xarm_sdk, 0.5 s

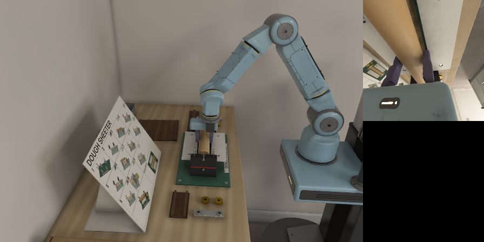R 508 74 92, 0 -1 -100, -100 0 0, 43. Base. Camera 521 1126 783, 8 -86 -50, -100 -9 -1
arm.set_servo_cartesian([507.6, 74.2, 92.2, 179.7, -0.3, -90.1])
arm.set_gripper_position(513)
base.move(0.0, 0.0, 0.0)

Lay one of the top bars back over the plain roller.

arm.set_servo_cartesian([502.1, 73.9, 94.2, 179.7, -0.4, -90.1])
arm.set_gripper_position(643)
